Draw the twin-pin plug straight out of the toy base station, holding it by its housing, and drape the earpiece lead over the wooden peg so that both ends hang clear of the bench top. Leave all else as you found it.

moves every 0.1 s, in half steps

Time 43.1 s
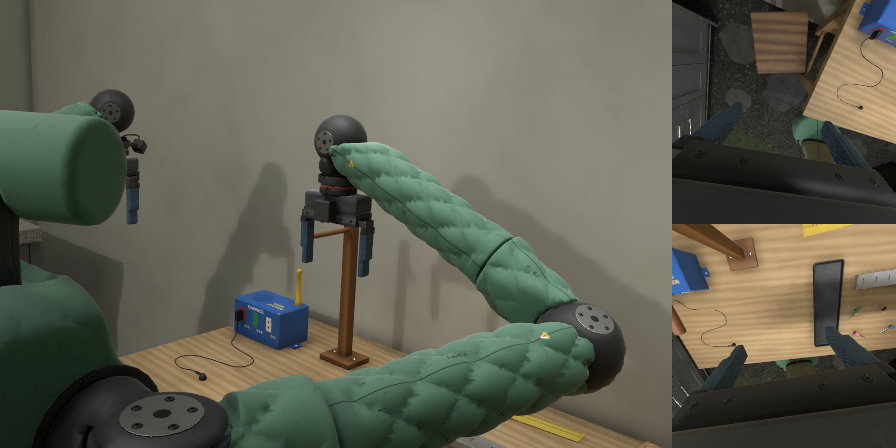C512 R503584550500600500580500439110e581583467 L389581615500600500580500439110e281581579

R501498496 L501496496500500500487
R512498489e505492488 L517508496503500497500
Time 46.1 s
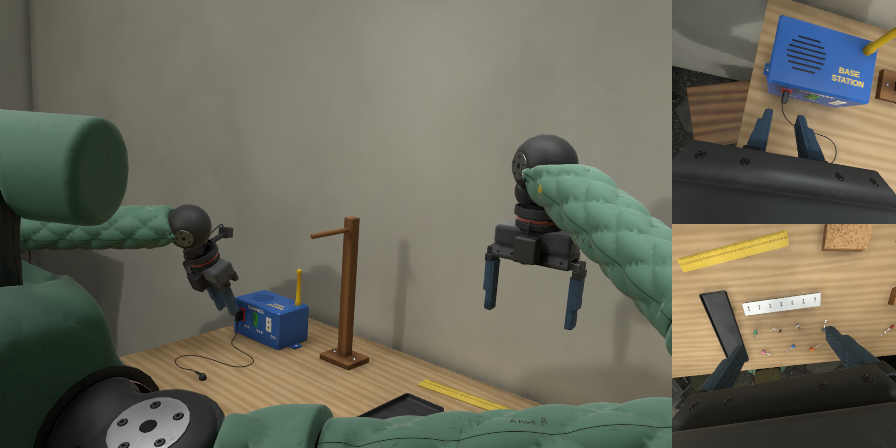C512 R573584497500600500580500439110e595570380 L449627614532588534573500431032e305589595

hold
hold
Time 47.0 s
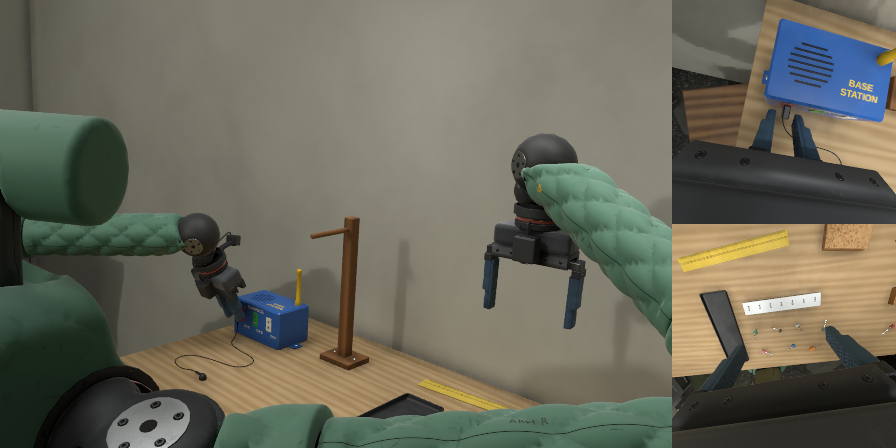C512 R572583497500600500580500439110e595570380 L453633619532589534573500431024e309590597

L505502503502500500500
hold
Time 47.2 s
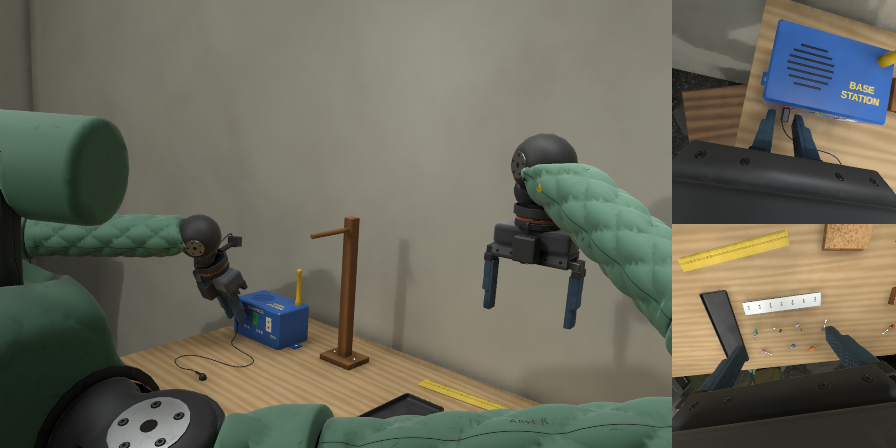C512 R572583496500600500580500439110e595570380 L453633619532588534573500432024e309591597

L498496499500500500476
L498498499500500500500
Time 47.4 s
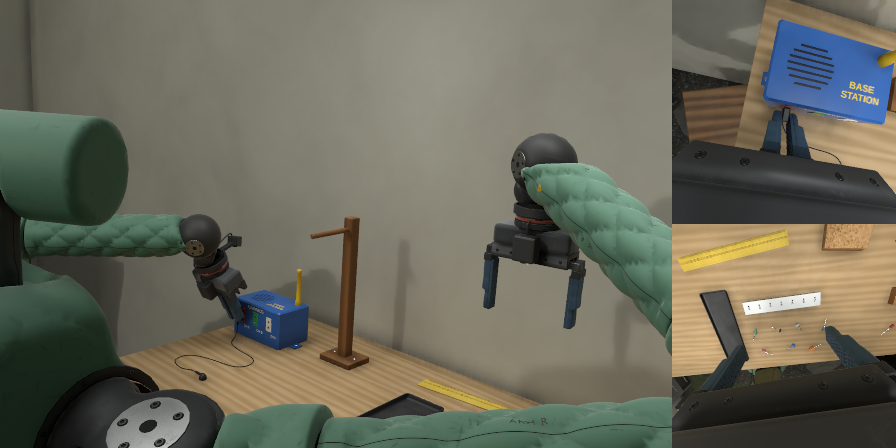C512 R572583496500600500580500439110e595570380 L453633619532588534573500432009e309591597

hold
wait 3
L495498495
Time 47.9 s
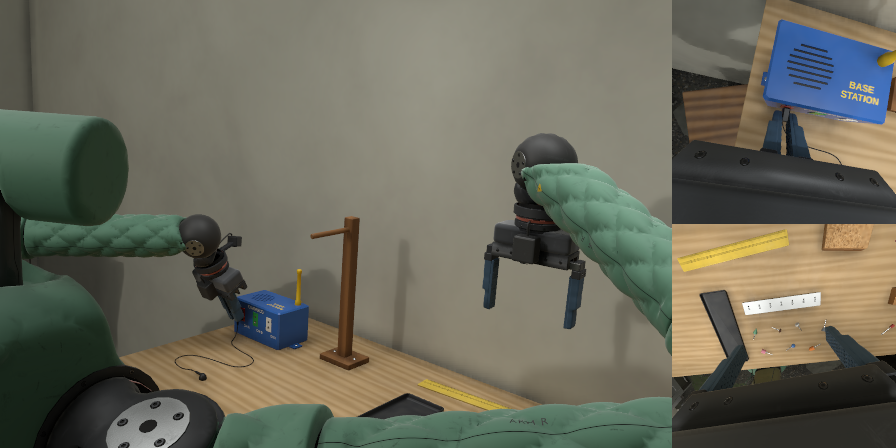C512 R572583496500600500580500439110e595570380 L453633619532588534573500431008e309591597

L491498490
L486498483
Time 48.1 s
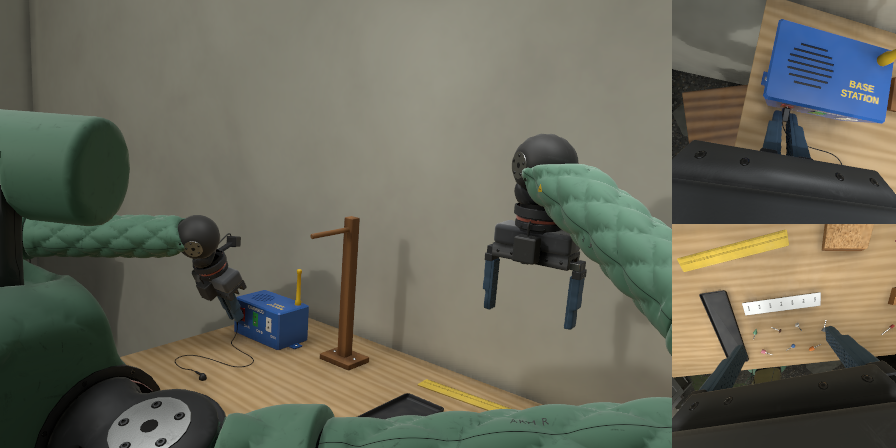C512 R573583497500600500580500439110e595570380 L453633619533588535573500432008e309591597

L480498476
L474498471
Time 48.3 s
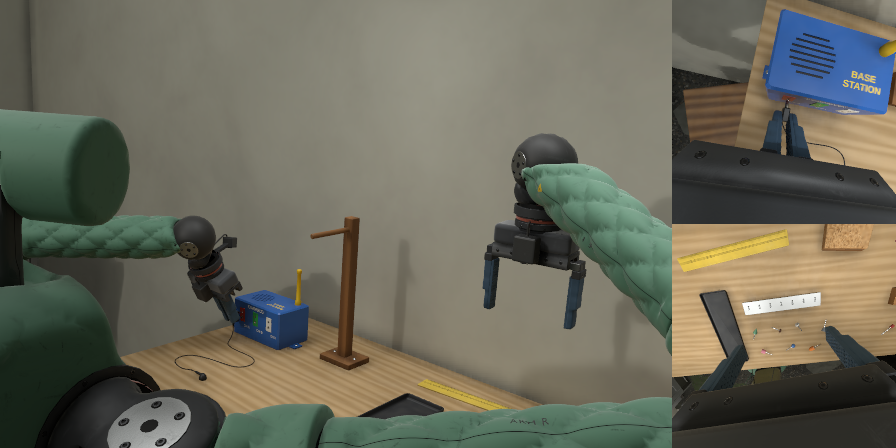C512 R573583496500600500580500439110e595570380 L451633617532588535573500432008e307591596

L477494473
L482478478
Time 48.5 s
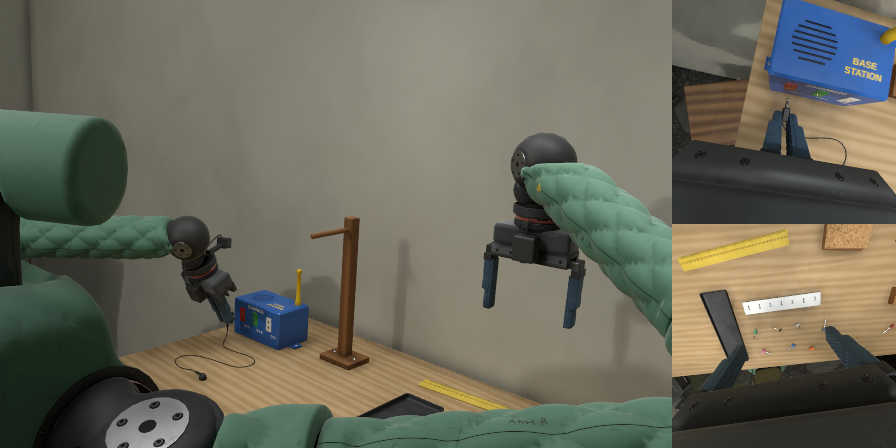C512 R572583496500600500580500439110e595570380 L448632613532588534573500432008e305591595

L489458480e502486500
L498430482e509474504
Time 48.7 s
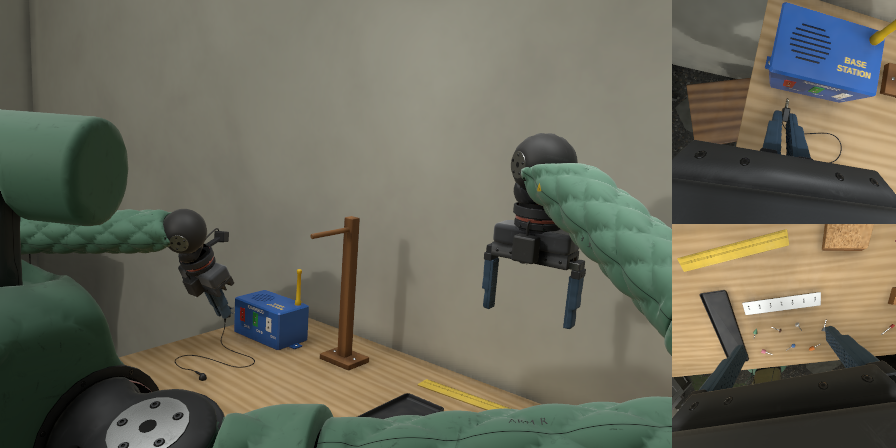C512 R572583497500600500580500439110e595570380 L447629612532588534573500432008e304590594

L506408484e523466509
L512394491503504503500
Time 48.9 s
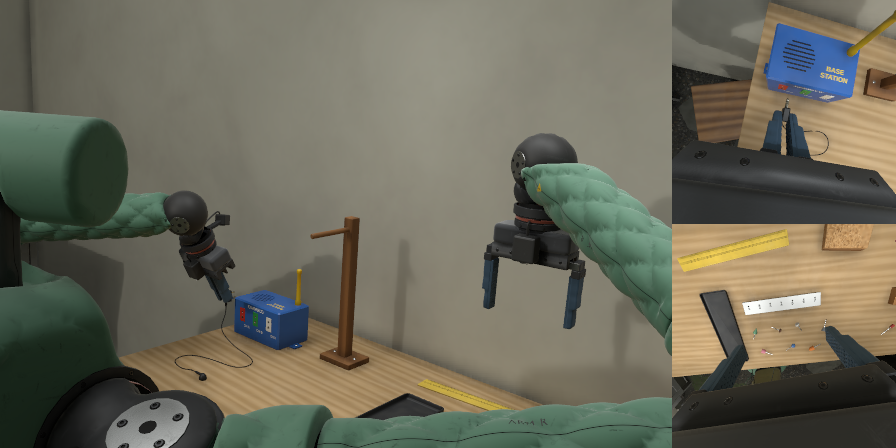C512 R572583496500600500580500439110e595570380 L448620610532588534573500432008e305586595

L517390494504506507500
L519390495507510511500
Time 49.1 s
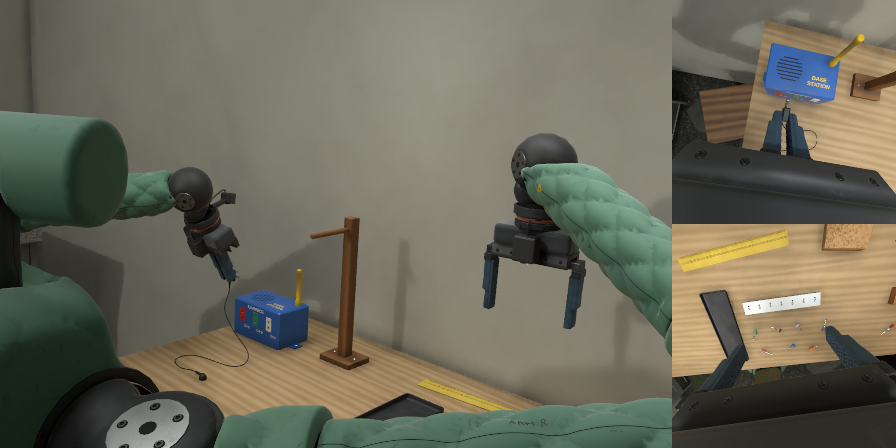C512 R572583496500600500580500439110e595571380 L450608610531588535571503430008e309582596

L522392497510514514500e556450519
L522388497512516514500e560444516
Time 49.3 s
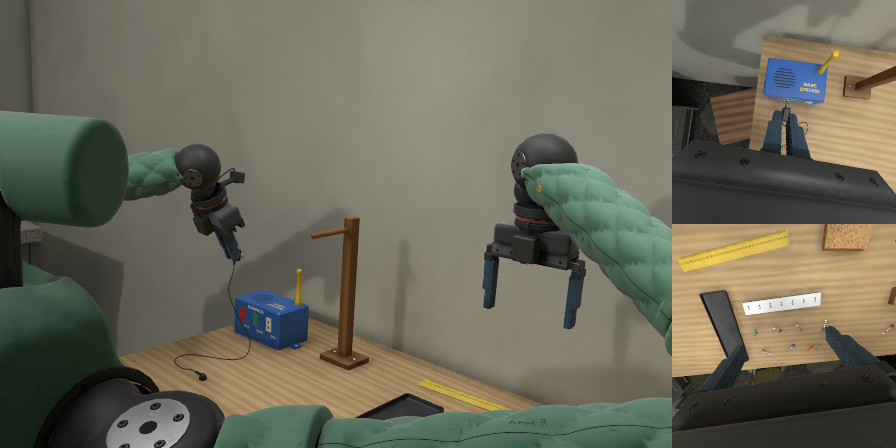C512 R572583497500600500580500439110e595570380 L452597610528589536567509426008e314577598

L524390496512516514500e561444514
L524390498512516516500
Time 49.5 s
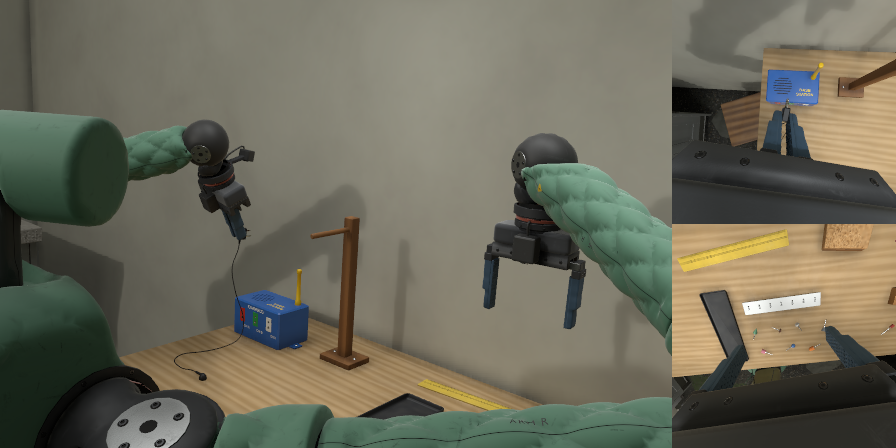C512 R572583496500600500580500439110e595570380 L455583609525589539561517422008e319571599

L526392498512514516500
L530392495512514514500
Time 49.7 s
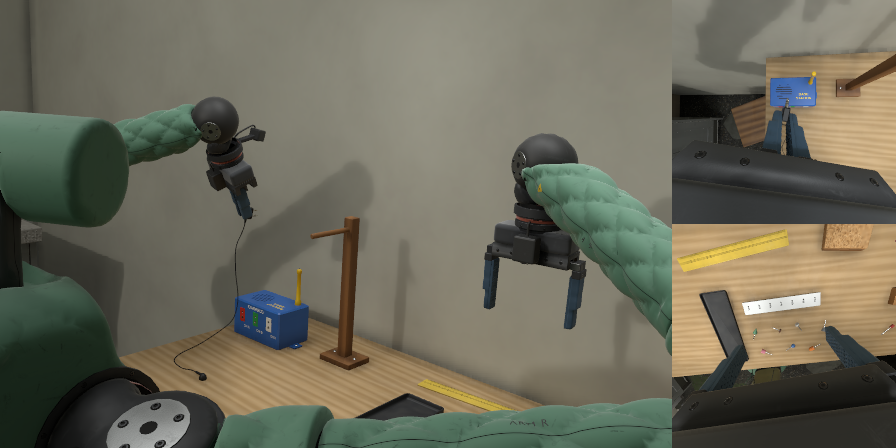C512 R573583496500600500580500439110e595570380 L457574609523588540557521421008e326565600

L532390494512516514500e571438503
L534392494512516516500e570434500
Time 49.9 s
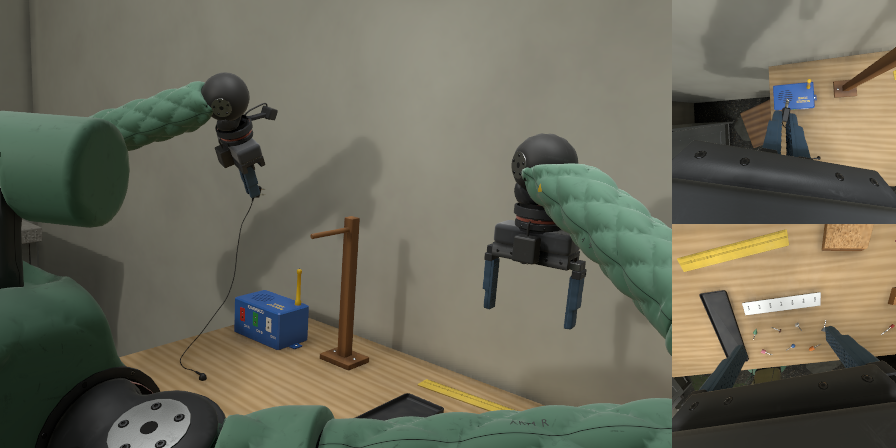C512 R573583496500600500580500439110e595570380 L462560609520588543549529418008e332558600

L535394492512516516500e573436497
L539400491512514514500e567426488
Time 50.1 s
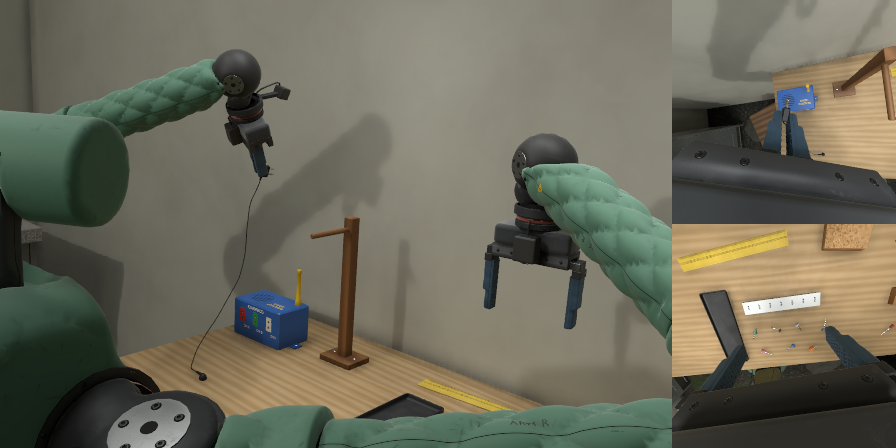C512 R573583496500600500580500439110e595570380 L466550608518587546542535416008e339551600

L540404488512514514500e558412478
L536418487509512512500e546408468
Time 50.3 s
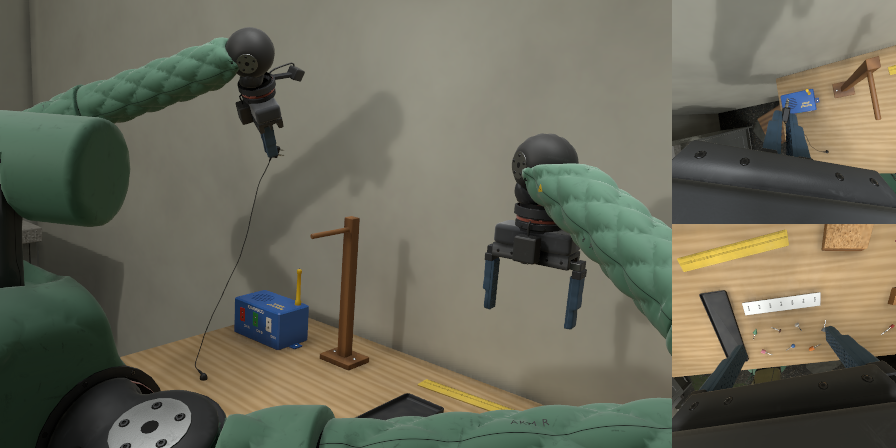C512 R573583496500600500580500439110e595570380 L471540607516586548536540416008e345541597

L532438486506510509500e539430472
L528450487506508507500e541454482
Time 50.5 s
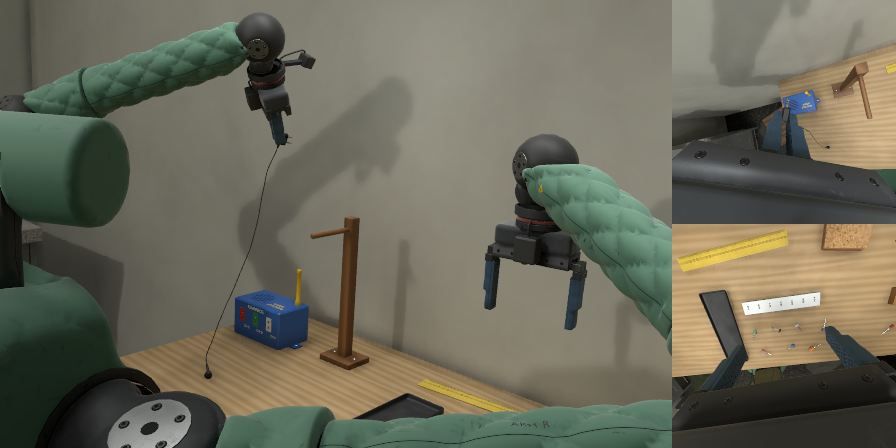C512 R573583496500600500580500439110e595570380 L474534605515586549532543416008e348533593

L526460488505508505500e541470490
L525468486505508505500e536464485
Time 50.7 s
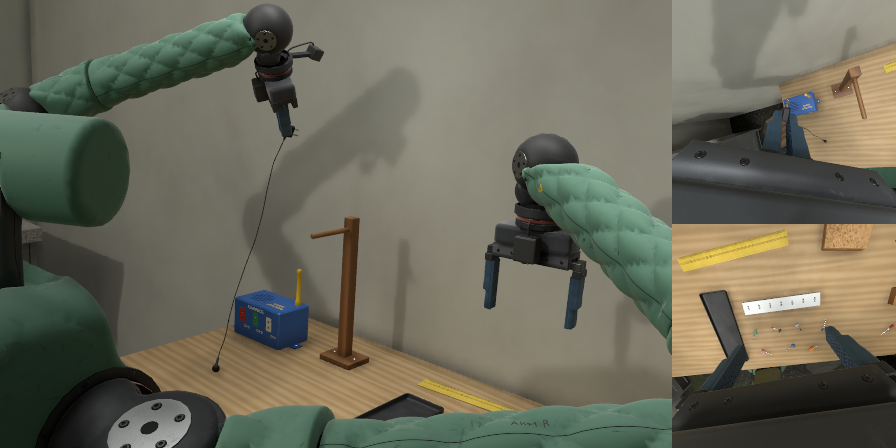C512 R573583496500600500580500439110e595570380 L477530604514585550529545416008e352529592

L525472484505506505500e530458478
L524474482505506505500e533464482
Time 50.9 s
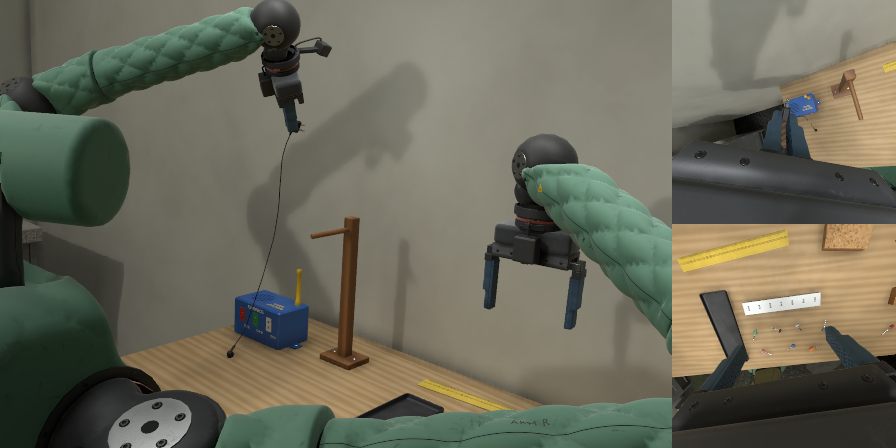C512 R573583496500600500580500439110e595570380 L480528602513585552526547416008e354524589

L524478480503506503500e538478489
L526482479503506505500
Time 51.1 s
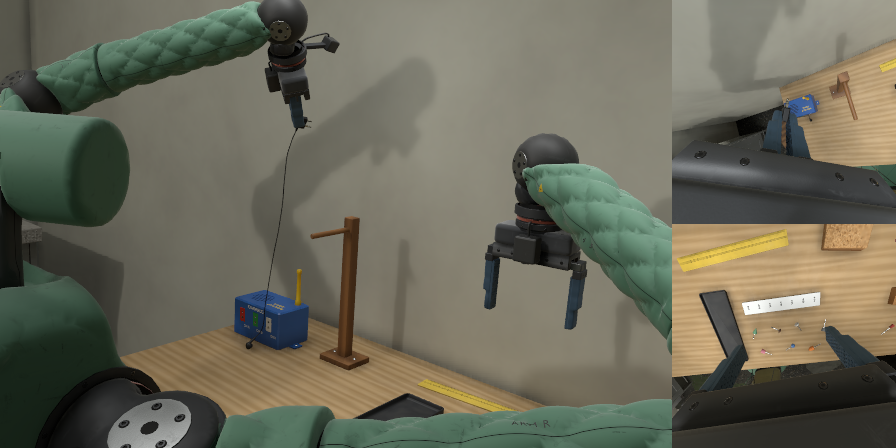C512 R573583496500600500580500439110e595570380 L483526600513584552523549416008e357521587

L529484476505506505500
L537488466506506507500e550474486
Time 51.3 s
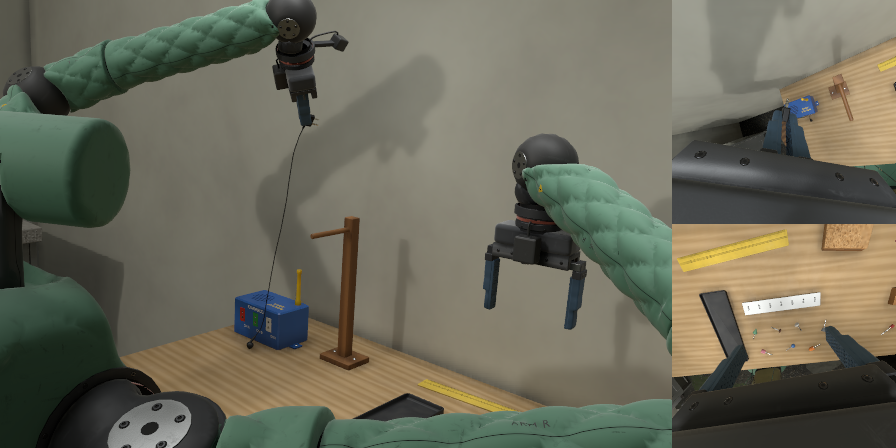C512 R573583496500600500580500439110e595570380 L486525598513584553521550416008e360519586

L542490459506508507500e548454470
L539492458506508507500e544458471
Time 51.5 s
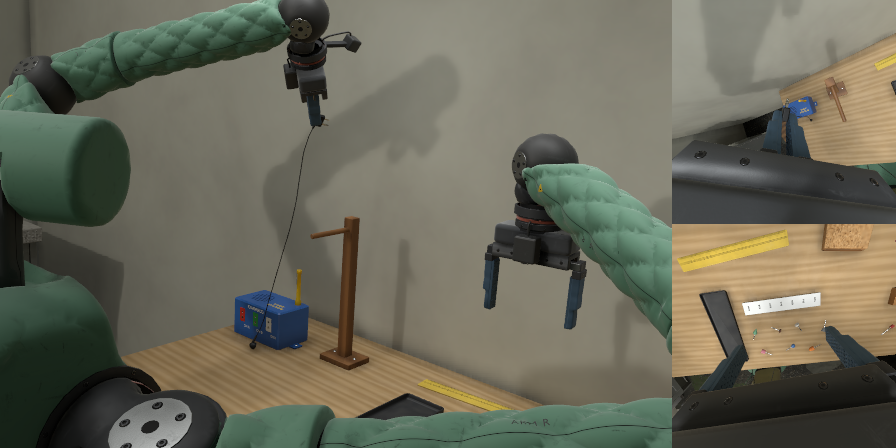C512 R573583496500600500580500439110e595570380 L492524593511583555516553417008e365514583

L527494467505506505500e539480484
L513498485e528496497
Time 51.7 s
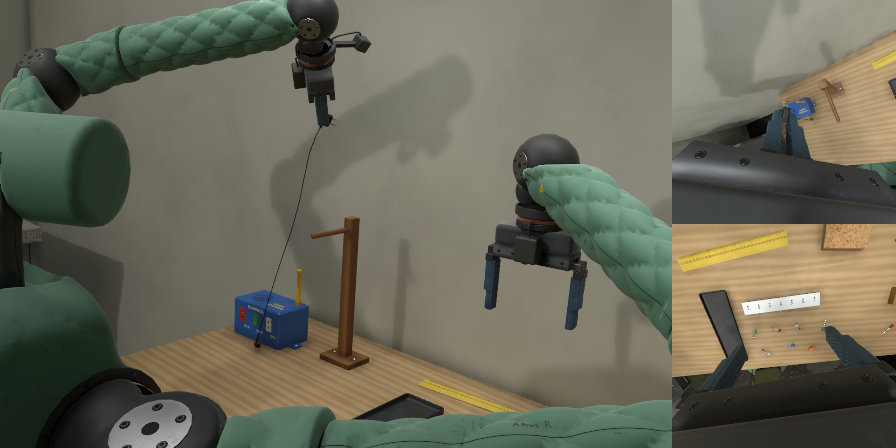C512 R573583496500600500580500439110e595570380 L495524590511582557514555418008e368511581

L501498498500502500500
hold
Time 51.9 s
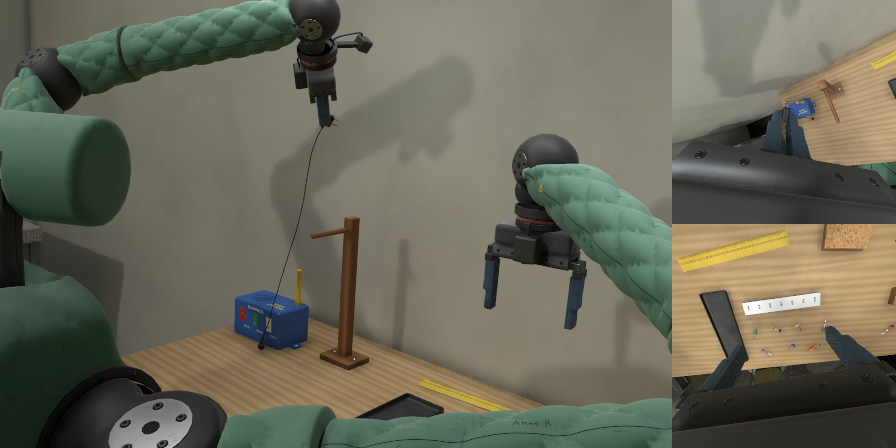C512 R573583496500600500580500439110e595570380 L495524590511582556513555417008e368510581

hold
hold
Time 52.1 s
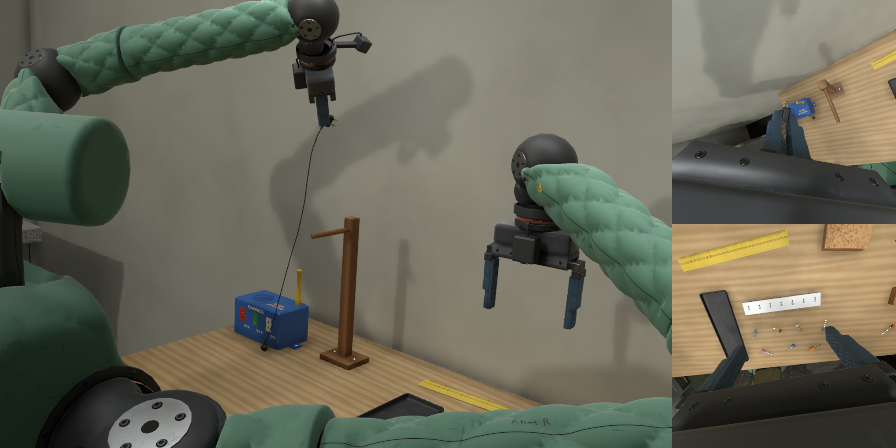C512 R573583496500600500580500439110e595570380 L495524590511582556513555417008e368511581

hold
hold
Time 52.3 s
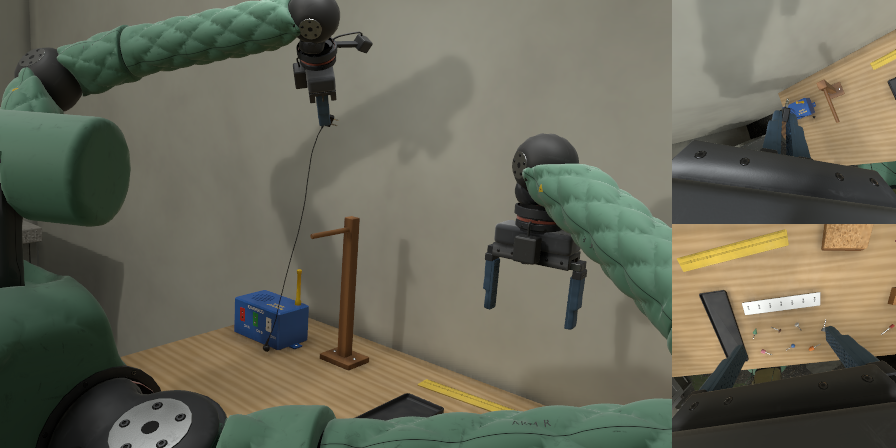C512 R573583496500600500580500439110e595570380 L495524590511582556513555417008e368510581

hold
hold
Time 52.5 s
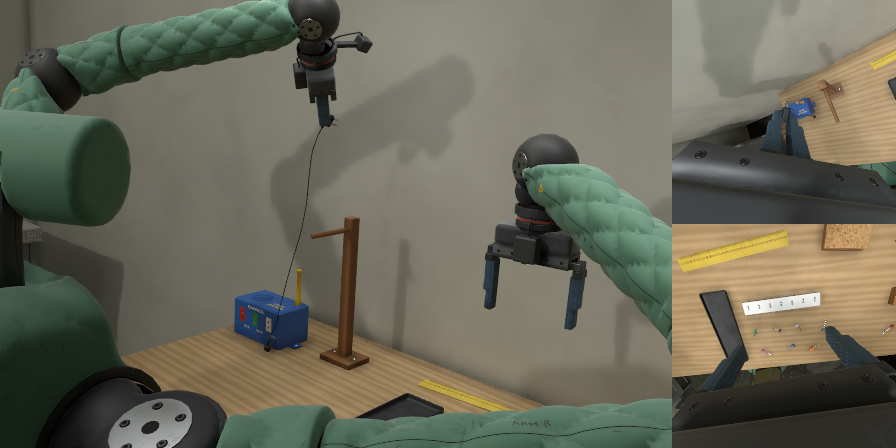C512 R573583496500600500580500439110e595570380 L495524590511582556513555417008e368511581

L496498499
hold
L499498496
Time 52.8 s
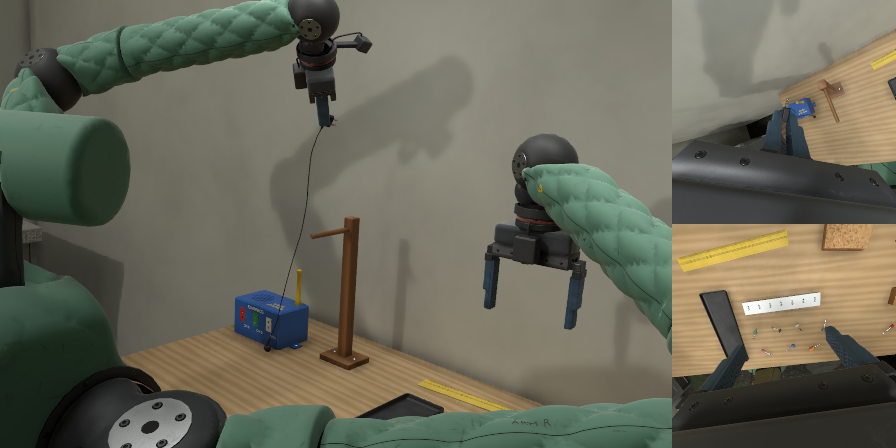C512 R573583496500600500580500439110e595570380 L495524590511582556513555417008e368511581

L514496482503506505500
L533496465507512511500
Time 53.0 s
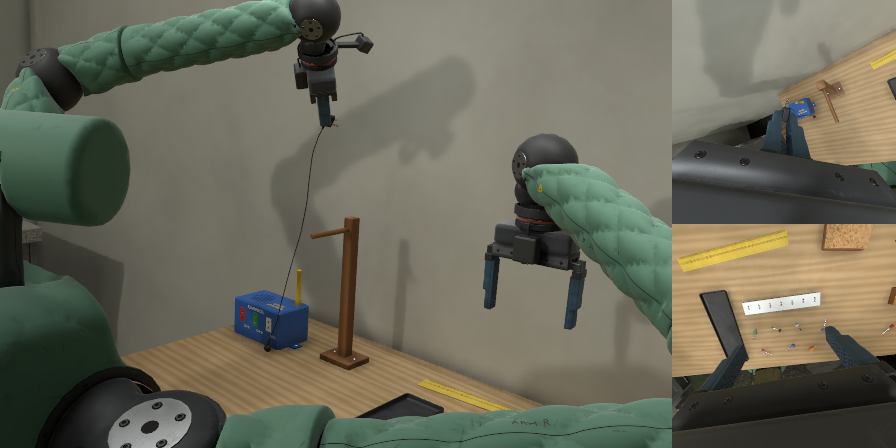C512 R573583496500600500580500439110e595570380 L496524589511582557511556418008e370510580

L553498446512516516500e572480476
L564504435515520519500e582472466
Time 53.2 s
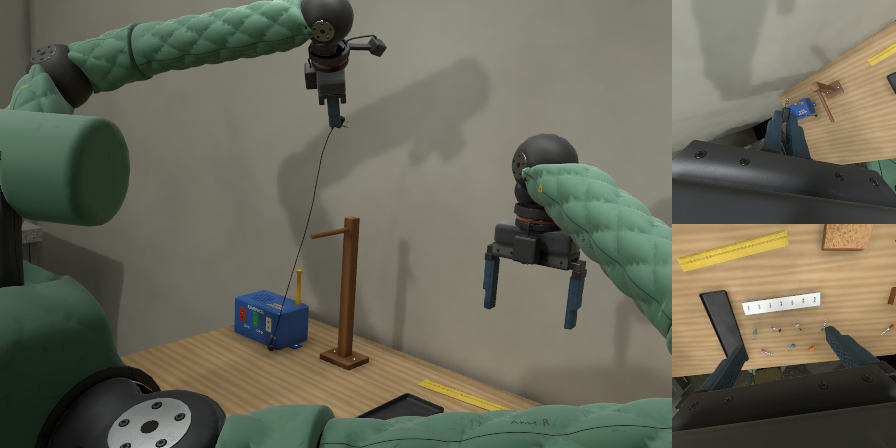C512 R573583496500600500580500439110e595570380 L500524585510581558506558419008e376508578

L569518428518524522500e580454448
L566532431516524523500e576460449
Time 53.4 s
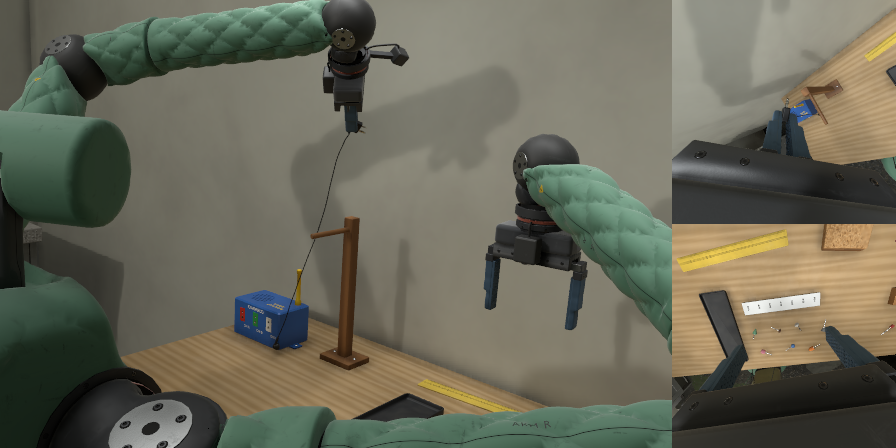C512 R573583496500600500580500439110e595570380 L508525578509578562495563422008e384503572

L558548434515524521500e577480463
L553564440515524521500
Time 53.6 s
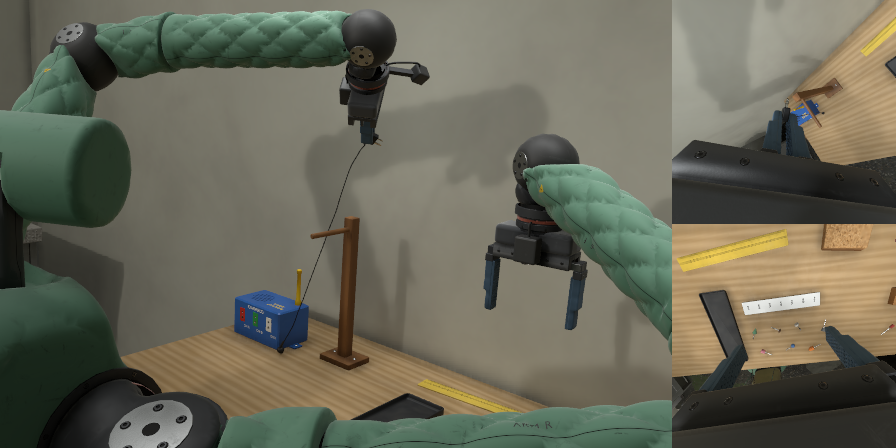C512 R573583496500600500580500439110e595570380 L517531569508574567480567428008e391499567

L545574448515524521500
L538582452516524523500e571512489
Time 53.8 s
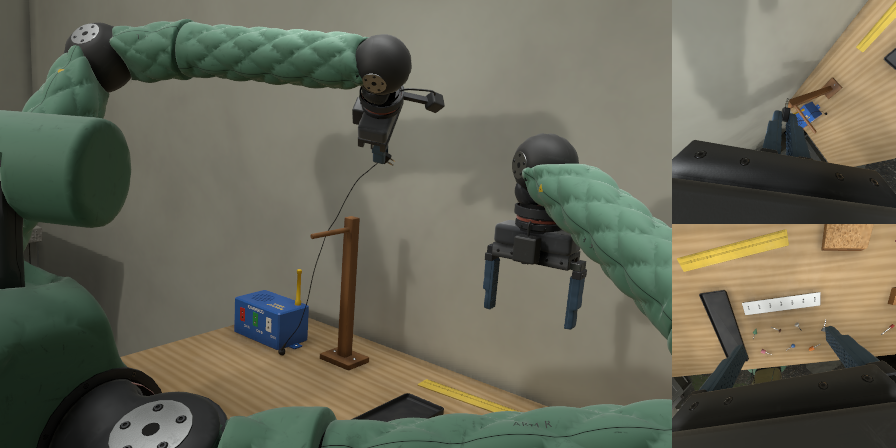C512 R573583496500600500580500439110e595570380 L522538563508571570469569435008e397500566

L527592457516524523500e564514491
L518594463516524523500e558518494
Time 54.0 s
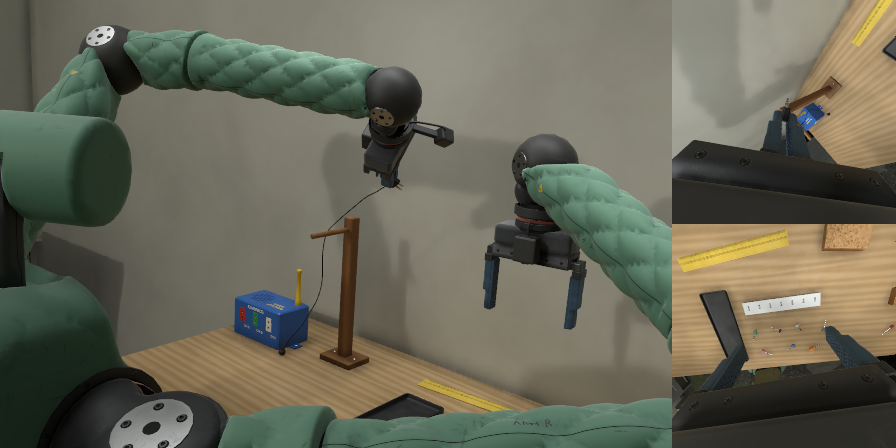C512 R573583496500600500580500439110e595570380 L525548559508567574457569442008e403500564

L509600471515524521500e552526502
L504604481516524523500e549528507
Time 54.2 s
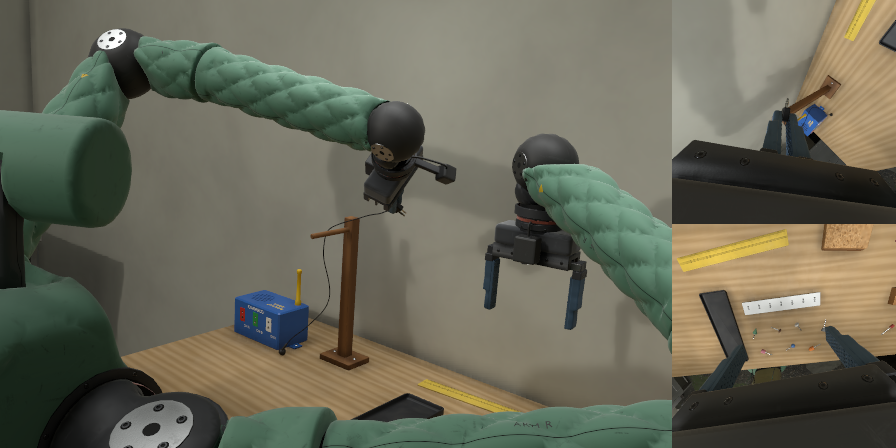C512 R573583496500600500580500439110e595570380 L527556556509564576449569448008e407502564

L495606489516524523500e544530510
L489604497516524523500e538528511
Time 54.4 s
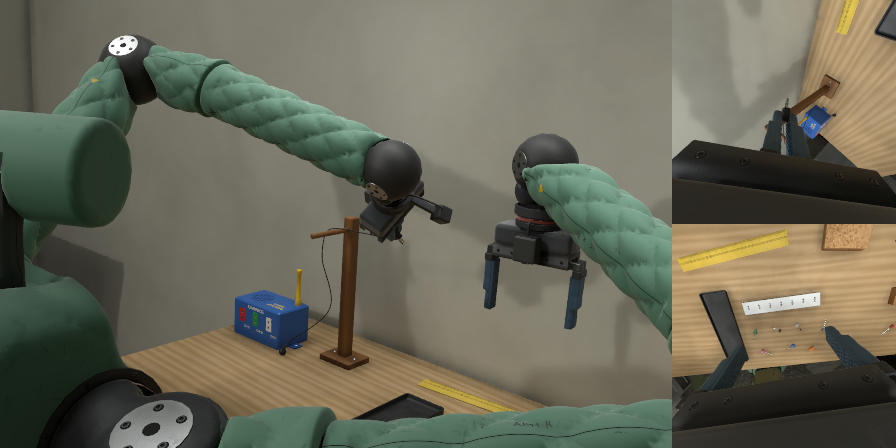C512 R573583496500600500580500439110e595570380 L527571554511559580437566460008e411504565

L483602504515524521500e532530513
L480600509515524521500e530532513
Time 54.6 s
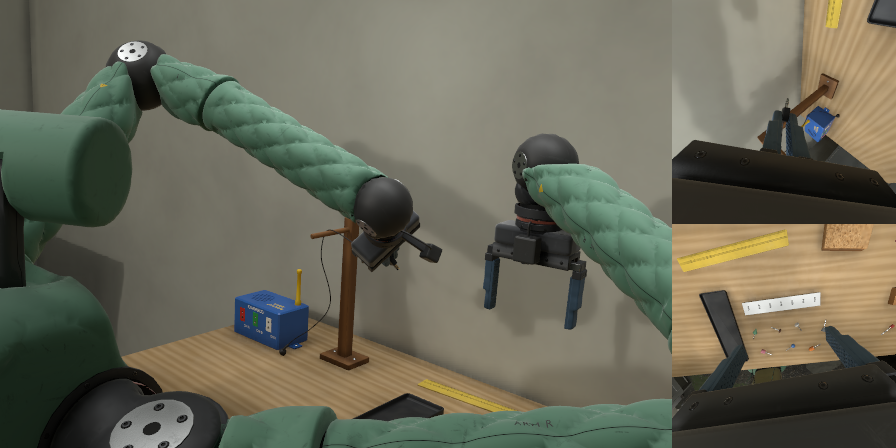C512 R573583496500600500580500439110e595570380 L526582555514555582429563470008e413506566

L475598514516524523500e527532516
L470598522516524523500e522538523
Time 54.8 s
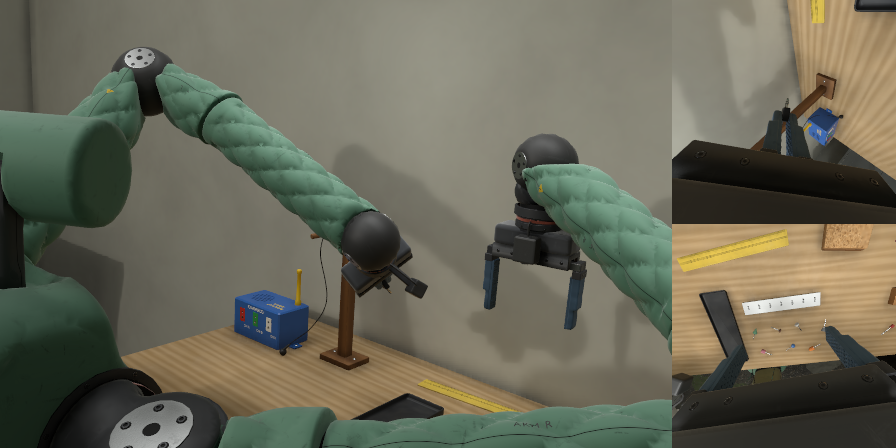C512 R573583496500600500580500439110e595570380 L523593556517551584421558480008e415509567

L463592527515524521500e511550536
L457586533515522521500
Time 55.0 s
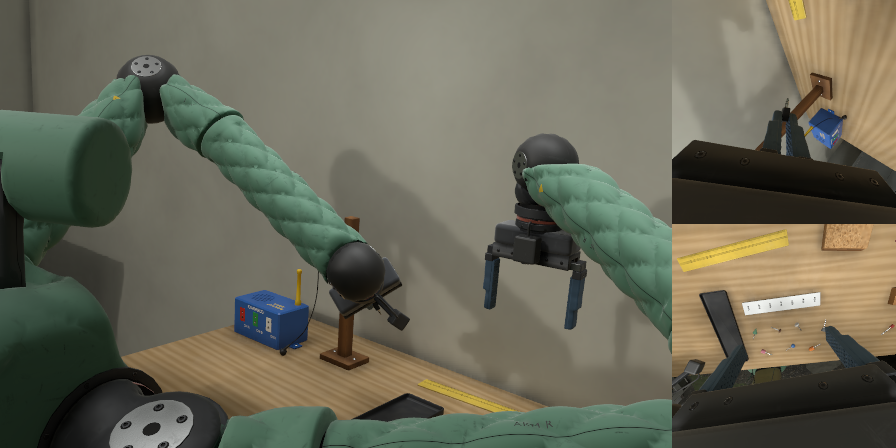C512 R573583496500600500580500439110e595570380 L521600558520549585417554488008e416513570

L454576538513520521500
L454562538513520519500
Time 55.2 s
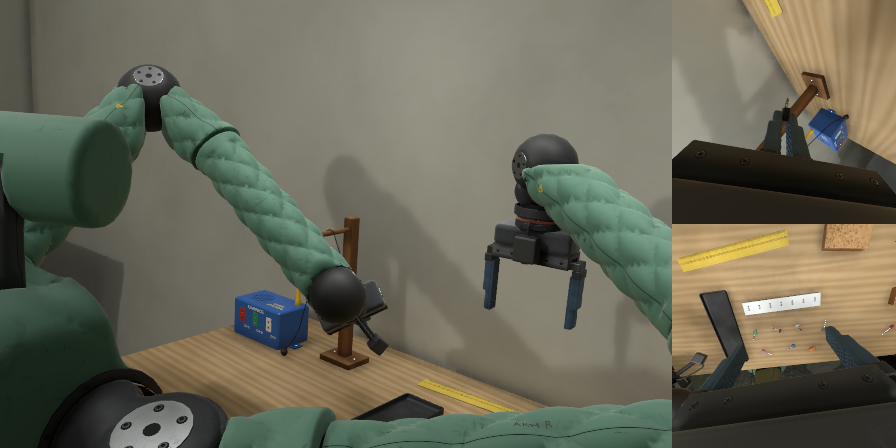C512 R573583496500600500580500439110e595570380 L517610562523546586412548498008e414516573

L457552533510516514500
L458544531506510509500
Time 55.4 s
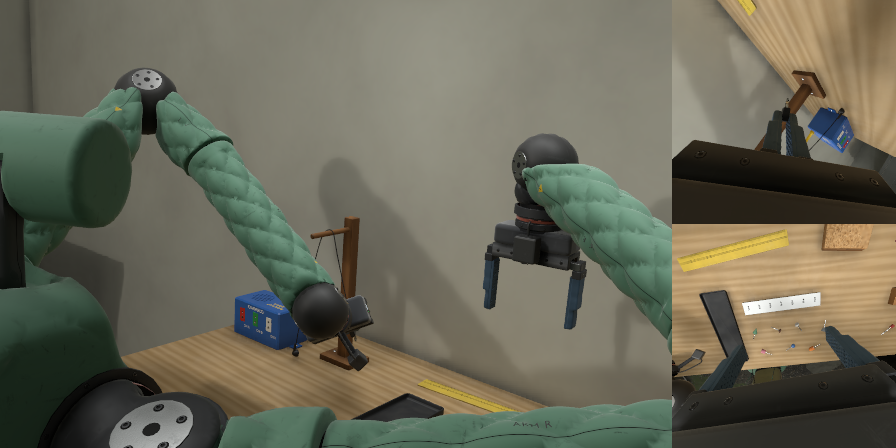C512 R573583496500600500580500439110e595570380 L511617567526543586409541508008e412517576

L462536530503506505500e490518519
L467530526
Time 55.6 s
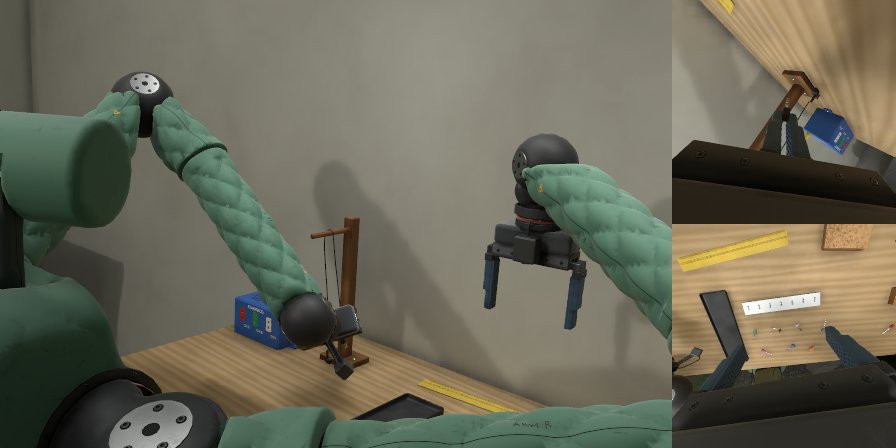C512 R573583496500600500580500439110e595570380 L507622570528542586408539510008e410519578

L473524523
L478518518
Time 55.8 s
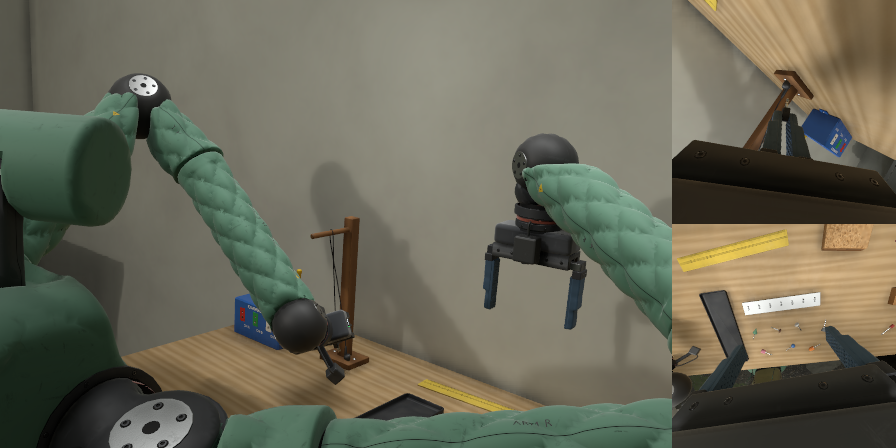C512 R573583496500600500580500439110e595570380 L505625573528542586408538511008e409520579

L484508512
hold
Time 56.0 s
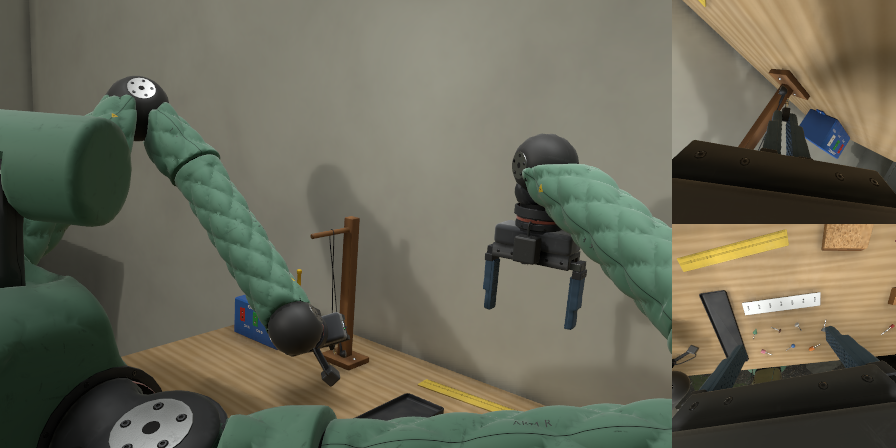C512 R573583496500600500580500439110e595570380 L503626574528542586408538511008e407521580

L498498499
hold
